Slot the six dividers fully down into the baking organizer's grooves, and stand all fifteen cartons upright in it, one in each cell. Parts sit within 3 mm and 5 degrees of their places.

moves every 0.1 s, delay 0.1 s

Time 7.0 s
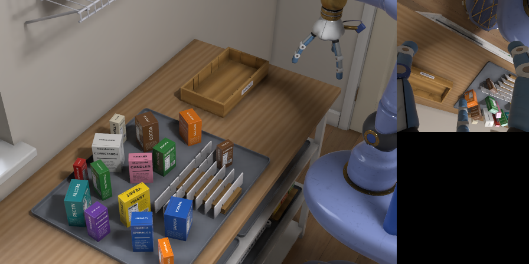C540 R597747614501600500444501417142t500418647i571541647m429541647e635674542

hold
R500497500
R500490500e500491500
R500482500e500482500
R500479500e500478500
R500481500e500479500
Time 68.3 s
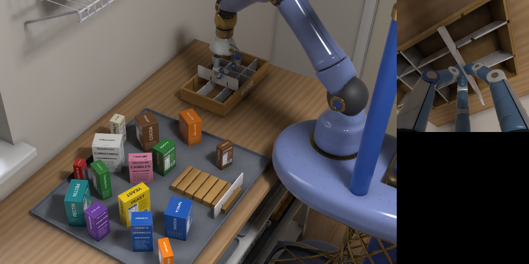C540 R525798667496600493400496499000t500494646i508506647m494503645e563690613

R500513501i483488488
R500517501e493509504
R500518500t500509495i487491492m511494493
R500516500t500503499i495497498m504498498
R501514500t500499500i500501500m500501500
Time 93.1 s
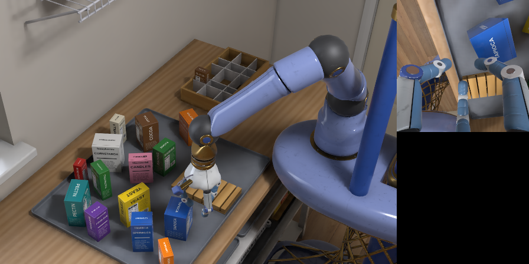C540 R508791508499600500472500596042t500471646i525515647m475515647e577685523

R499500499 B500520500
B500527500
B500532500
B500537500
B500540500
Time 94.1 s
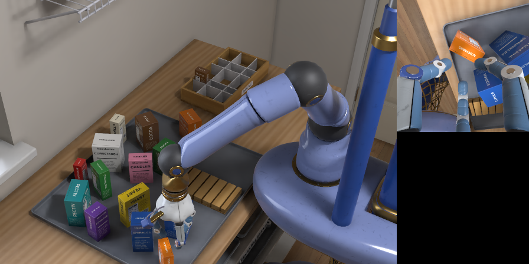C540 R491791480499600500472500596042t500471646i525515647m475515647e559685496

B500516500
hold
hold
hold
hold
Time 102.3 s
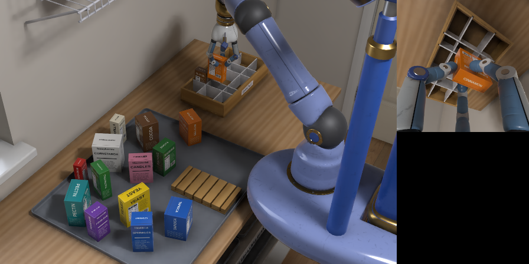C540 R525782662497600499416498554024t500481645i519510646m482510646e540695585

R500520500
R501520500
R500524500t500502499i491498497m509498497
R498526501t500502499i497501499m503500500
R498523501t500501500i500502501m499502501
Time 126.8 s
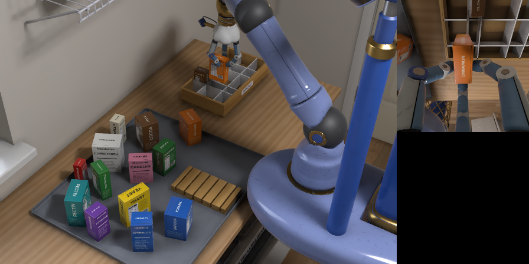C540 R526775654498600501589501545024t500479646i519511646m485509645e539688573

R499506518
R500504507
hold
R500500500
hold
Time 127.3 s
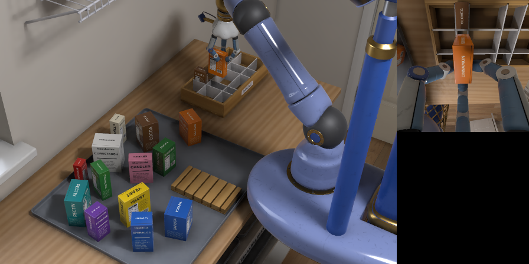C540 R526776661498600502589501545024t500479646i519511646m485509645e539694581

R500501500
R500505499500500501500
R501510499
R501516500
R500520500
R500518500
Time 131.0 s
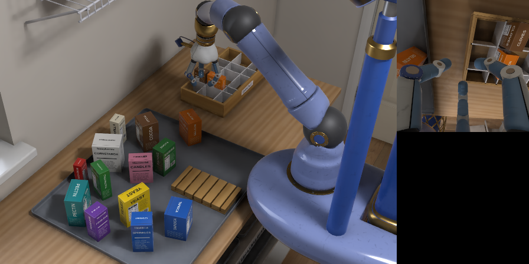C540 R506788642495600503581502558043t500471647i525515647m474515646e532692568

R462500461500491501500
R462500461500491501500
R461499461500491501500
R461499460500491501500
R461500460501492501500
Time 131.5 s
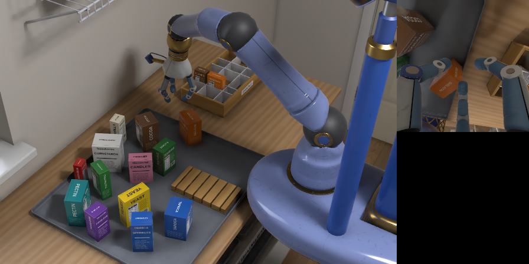C540 R485788620493600503570503571043t500471647i525515647m474515646e528689555

R462500460501492501500
R462500460500491501500
R462499461500491501500
R461499462501491501500e489510481
R461499461501491501500e488512481
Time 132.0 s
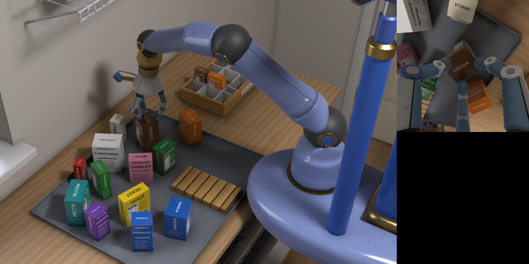C540 R464787598491600503558503582043t500471647i525515647m474515646e524692545

R461500460501491501500
R462500461501491502500
R462499461501491502500
R461499460501491502500
R461501460501491501500
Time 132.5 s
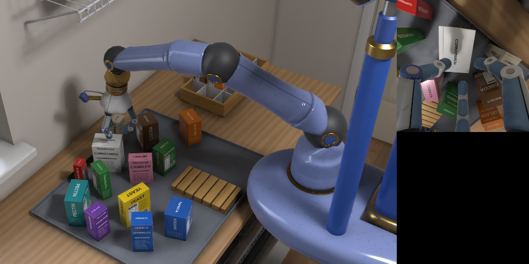C540 R444787578490599503544502590043t500471647i525515647m474515646e517700536

R462503461501491501500
R464505464500492502500
R469508469500493502500
R481513481
R492516493500498501500
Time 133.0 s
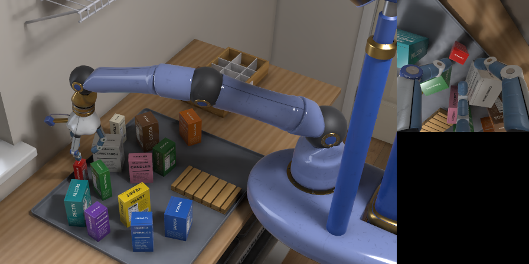C540 R424789557488599503530501596043t500471647i525515647m474515646e509715534

R498510499
hold
hold
hold
R500509501500500501500
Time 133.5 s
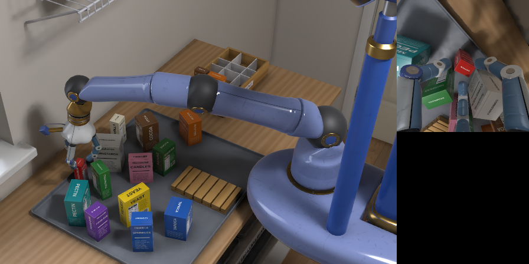C540 R421794554487599503527501596043t500471647i525515647m474515646e507719533

R500518501t500503500i497498500m502499500
R500520500t500508500i492495500m507496500
R500517500t500512500i489494500m510494500
R500510500t500505500i495497499m509495500
Rt500505500i499500499m500501500
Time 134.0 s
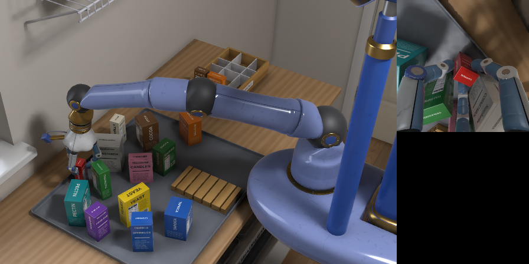C540 R420802554486599503527501596029t500478647i519511647m479512647e507721533

R500501500t500502499i494498497m504499498
Rt500505498i489495496m508496496
Rt500507496i486492494m512493494
R500499501m512494495
R500493500t500504498i491496497m509497497
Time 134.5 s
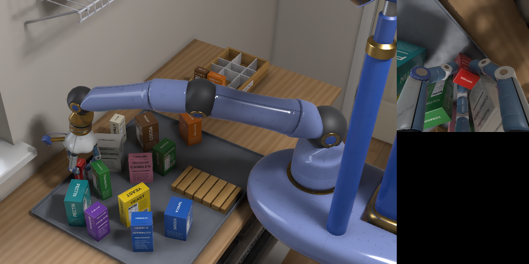C540 R420803554486599503527501596024t500483646i518509646m480510646e506722533

R500486500
R500481500t500503499
R501481500
R500488500
hold
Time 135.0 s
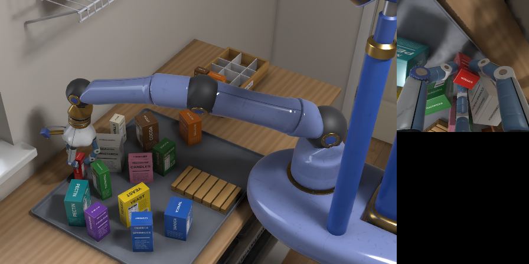C540 R420796554486599503527501596024t500482646i518509647m480510646e507719533

hold
hold
R501490500
R502478501
R505465504500499500500
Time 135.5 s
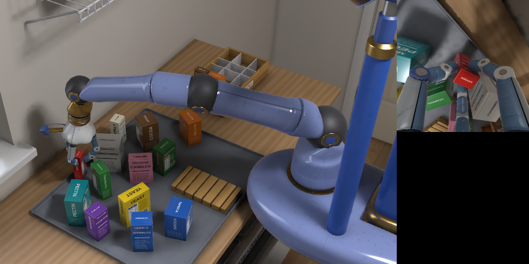C540 R420793554486599503527501596024t500482646i518509647m480510646e508718534

R509459508500497500500
R519462516500494499500e514472501
R528471525500491499500t500504498i489496495m510497496
R535484531500489499500i489497495m509497496
R539494535500488499500t500505498i488496495m510496496
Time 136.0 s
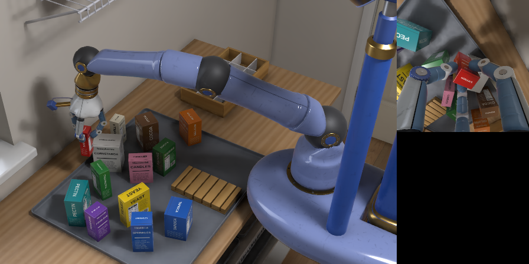C540 R428775561486599502518501598024t500482646i518509647m480510646e514704535

R540498536501488498500i487496495m511495496
R540498536501488498500t500506498i487495494m512495495
R540499536501488499500
R540499536500488499500m513496495
R540498535500487499500
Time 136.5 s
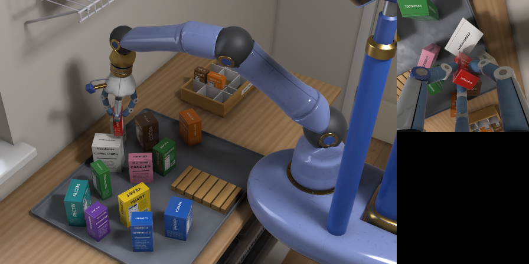C540 R447773578487599500497500600023t500483646i517509647m480509647e527688541

R540498535501487499500
R540498536501488499500
R539498536500488499500e513492515
R539499535500488499500
R540499535500488499500
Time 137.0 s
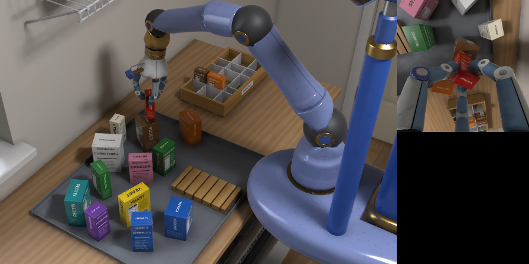C540 R471772600487599497471499596023t500483646i517509646m480510647e537681550

R540498536501487499500
R539498536501487499500
R539498535500488500500
R540498535500488500500
R540498536500487499500
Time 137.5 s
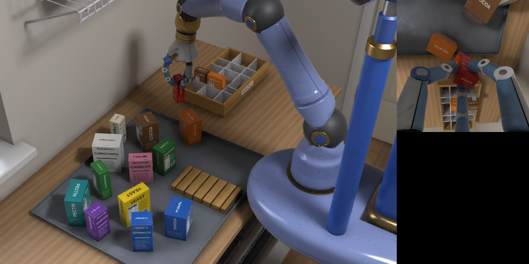C540 R493771619488599494449499586023t500483646i517509646m480510647e544678560

R539499536500487499500
R539499535501488500500
R539499535501488500500
R539500535500487500500
R539503535500487500500
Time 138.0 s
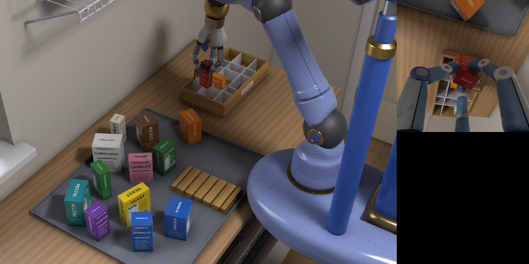C540 R515770639490599492430499571023t500483646i517509646m480509647e551680572

R536507533500489501500
R531510529501490501500
R522513520501493500500
R512513511
R505508504500499500500t499503498i489495495m512497495e497505504
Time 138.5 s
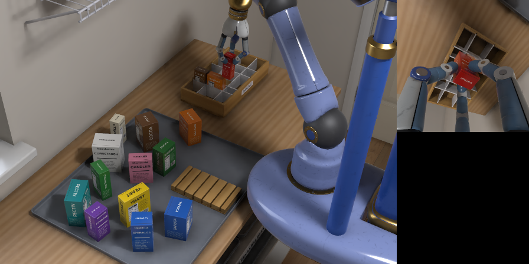C540 R533775655490599490417498556023t500483646i517509646m480510647e555686585

Rt499502499i491496496m510498496
Rt499502499
hold
R500500500501500499500
R500503500501499498500
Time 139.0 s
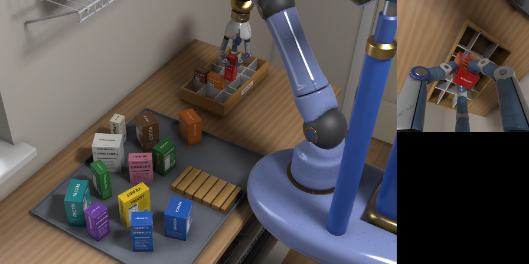C540 R534777656491599489417498555024t500482646i518508647m480510646e555687587

R500506500500499498500
R500514500
R499521500
R500521500
R501517500
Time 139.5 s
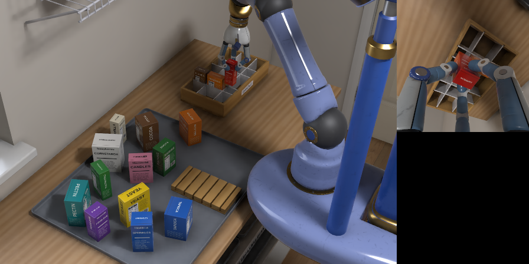C540 R534783656493599490416500554024t500482646i518508647m480510646e553689588

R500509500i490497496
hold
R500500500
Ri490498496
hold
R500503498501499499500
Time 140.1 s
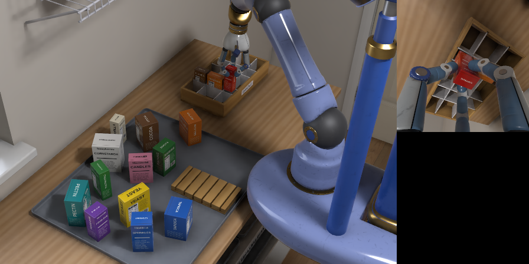C540 R534788656493599490416499554023t500482646i518508647m481510646e552690589

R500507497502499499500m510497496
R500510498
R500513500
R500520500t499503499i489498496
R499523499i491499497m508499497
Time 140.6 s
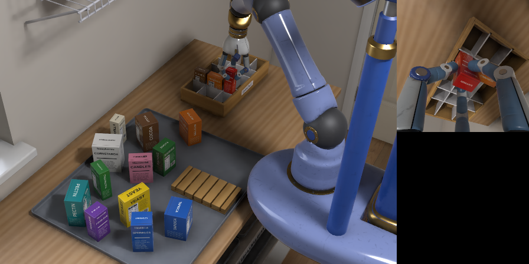C540 R534791655494599492416499554023t500483646i517508646m480509646e552691589

R499521499t500501500i497500500m503500500
R499517499t500499500i501501500m500501500
R499510500t500497500i502501500m500501500
R500503500t500497500i502502500m500502500
Rt500496500i502502500m499502500
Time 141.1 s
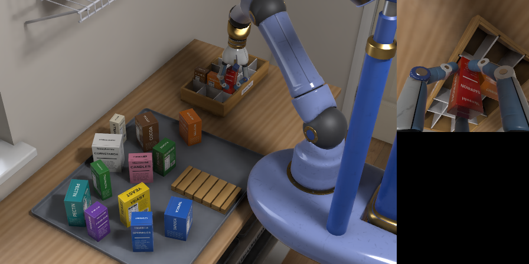C540 R534801655494599491416499554025t500482645i518508646m478509646e550695592

Rt500493500i505504500m496504499
Rt500491501i507505500m493506500
Rt500492501m495505500
Ri503503501
hold
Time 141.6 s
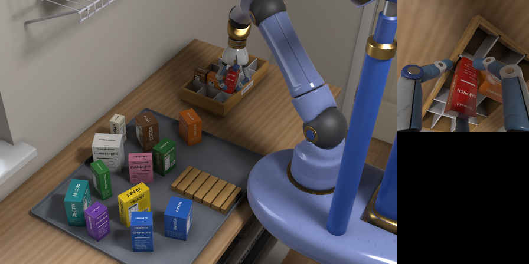C540 R534801655494599491416499554042t500472646i525513646m472514646e550695592

Rm500501500
R500499500t500499500i500501500
R500494500501500499500
R499489500
R499486499501501499500
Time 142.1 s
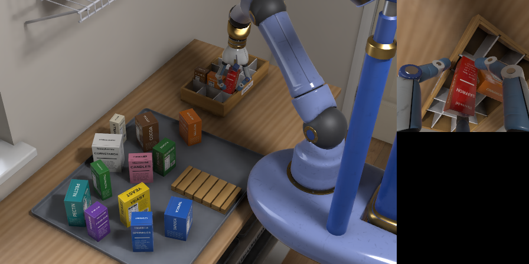C540 R534800655494600492416499554046t500470646i526515647m472516646e550694591

R499485499501501499500
R498486499501500499500
R498486500501500498500t500502500i497498500m502499500
R499487500501501498500t500508500i492495500m507496500
R499488499501501499500t500511500i489494500m510495500
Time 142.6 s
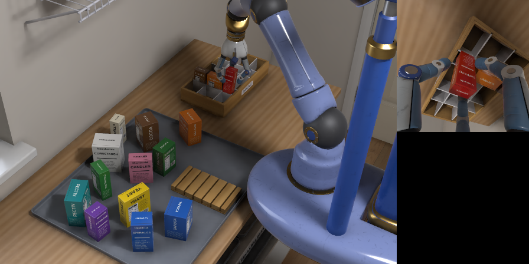C540 R533792655496600494416500554045t500470646i526515647m472516646e550691588

R499492500t500512500i491495500m510495500
Rt500505500m509495500
R500500500t500500499i497499499m502500500
Rt500502498i492496496m505497497
Rt500506497i488494494m509495495
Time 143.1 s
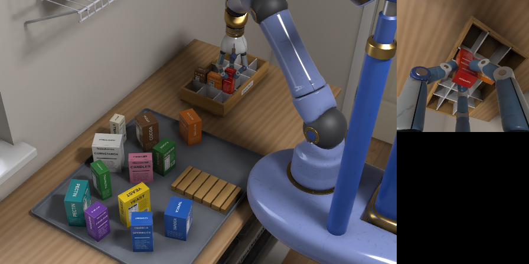C540 R533789655497600495417500555026t500481647i518510648m480511648e550689586

Rt500508497i487494493m512494494
Ri488494494
R500499500
R500496500
R500493500i488495495m512495495
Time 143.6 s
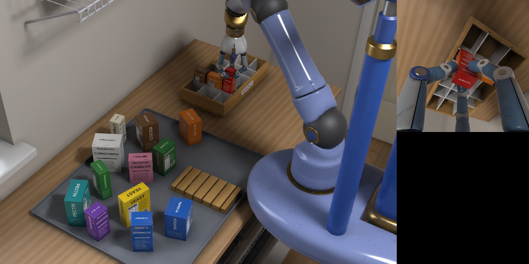C540 R533789655497600495417500555024t500482646i517508647m480510647e550689586

R501493501501500499500
R501496501502500499500
R501498501503500499500
R502499501503500498500
hold
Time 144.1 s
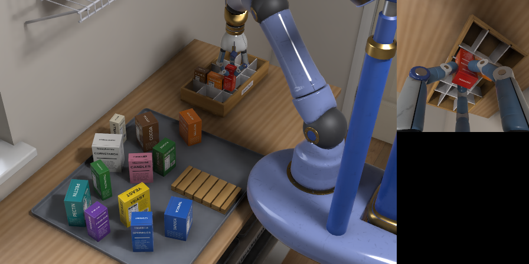C540 R533786656499600498416500555023t500482646i517508647m480510647e550688585

hold
R500501500501502499500
R500503499502503497500
R500508498502502498500i487496494
R500513499501501499500
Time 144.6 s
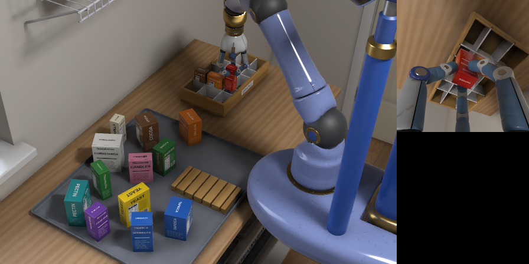C540 R534787656502600501418501557023t500482646i517508647m480510647e549688583

R500519500
R499524500t500504498i490497496m510496496e492511506
R500523500t500501500i497499499m503499499
R500519500t500499500i501500500m499500500
R501511500t500499500i501501500m499501500
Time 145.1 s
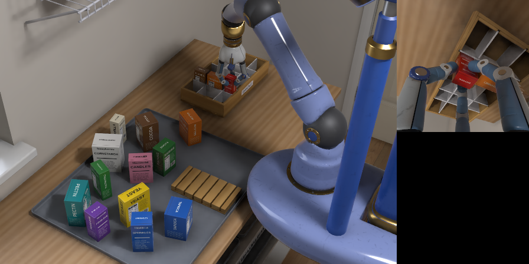C540 R534796655503600501418502558024t500482646i517509647m480511647e546692586

R500504500t500498500i501501500m499501500
R500500500t500497500i502501500m498501500
Rt500494500i506504500m496503500
Rt500491501i508505500m494504500
Ri506504500m497503500
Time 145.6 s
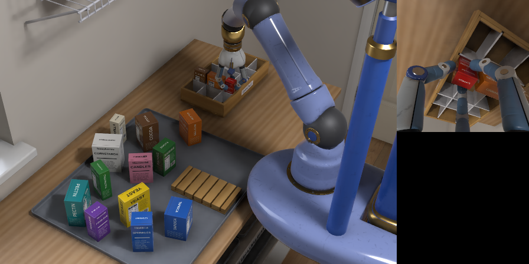C540 R534800655503600501418501558032t500478646i520510647m476512647e545693587

hold
Rt500498500m501500500
R500498500
R500490500500500499500
R500481499t500498500i501502500m499501500
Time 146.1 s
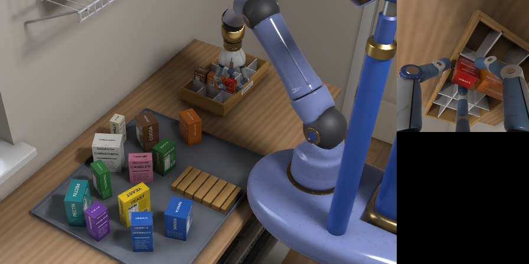C540 R534800655503600501418502558044t500470647i526514647m474515647e546693587

R498478495500498499500t500497500i502502500m498502500
R495480488500496499500t500497500
R487486475500493500500
R481492462499489500500
R477496455499487500500
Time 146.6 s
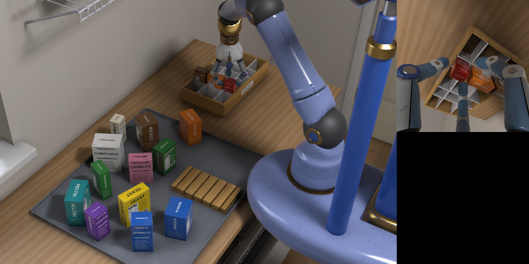C540 R530790647504600502414502550050t500467647i528516647m472517647e547686579

R476498453499487500500
R476498453498486500500
R475499453498486500500
R475500452498486500500e499491475
R476500452499486500500
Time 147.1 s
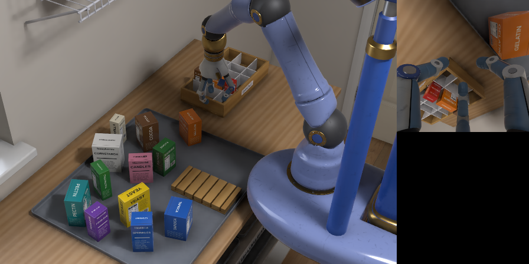C540 R518789624503600502404502529050t500467647i528516647m472517647e548678565

R476499452499486500500
R476499453498486500500
R475500453498486500500
R475500453499487500500
R476500453499487500500
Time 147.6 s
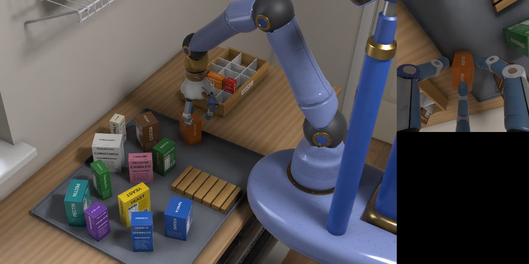C540 R503789595503600501400503500050t500467647i528516647m472517647e548674553

R475499452499486500500
R475499453499486500500
R476500453498486500500
R476500453498486501500
R475499453499486501500
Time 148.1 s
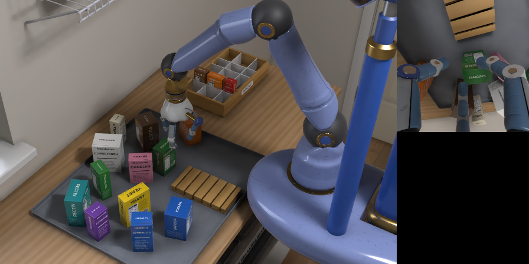C540 R489789569503600501404503474050t500467647i528516647m472517647e546674544

R475499453499486501500e490505483
R475500453499486500500
R476500453499486500500
R476500454499486501500
R477501456499487501500
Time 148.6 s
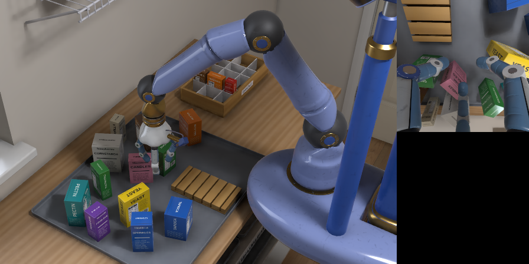C540 R476789543502600500414502449050t500467647i528516647m472517647e541677536

R479503460499489501500
R484504469499491501500
R490504480499494501500
R495503491
R499501498500499501500
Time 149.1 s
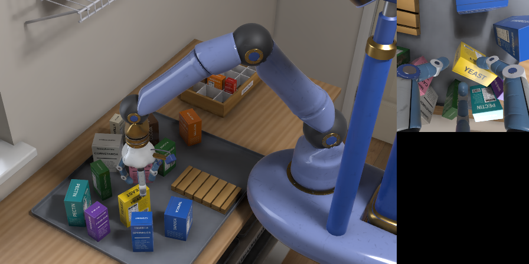C540 R467790526502600500423501436050t500467647i528516647m472517647e534682530

hold
R501499500500500500500
hold
R500501501
R500507501
R500513501t500503500i496498500m503498500
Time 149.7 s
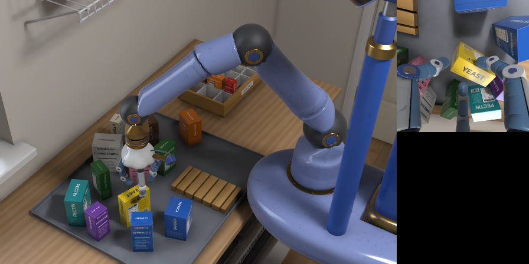C540 R467791526501600500424501435050t500467647i528516647m472517647e534682530

R500515501t500509500i492495500m508495500
R500513501t500512500i490494500m510494500
R500508500t500503499i495497498m505497498
Rt500503498i492496496m507496496
Rt500505497i488495494m511495495
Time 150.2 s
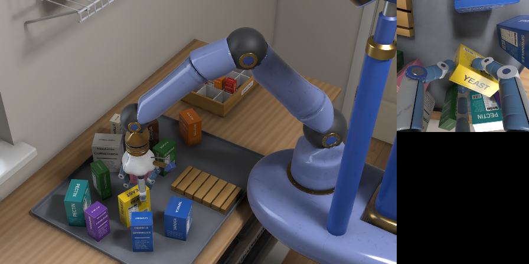C540 R467797526501600499424501435034t500476647i523512648m477512647e531684530

hold
Rt500504498
R500498500
R500492500
R500486500
R500482500m511496496
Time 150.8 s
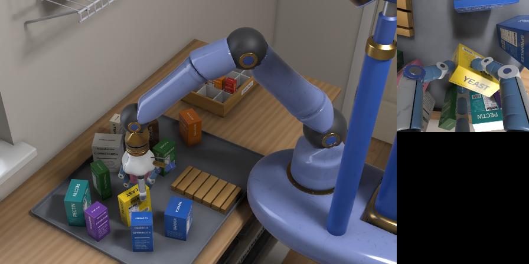C540 R467797526501600500424501435032t500477645i522511646m478511646e532684530

R500481500
R500488500t500503499
R501496500
R500499500
hold
